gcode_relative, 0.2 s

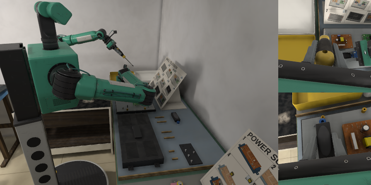R 550 235 77, 24 67 -70, 94 -34 0, 33. L 588 359 300, 62 -35 -70, -51 -86 -1, 33. Base. Camera -14 -1014 684, 45 78 -45, 87 -49 3

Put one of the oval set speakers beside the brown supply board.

T1 G91 G1 X-0.1 Y-1.0 Z0.3 A0.0 B0.0 C0.0 S0.0
T2 G91 G1 X0.0 Y0.0 Z0.0 A0.0 B0.0 C0.0 S0.0
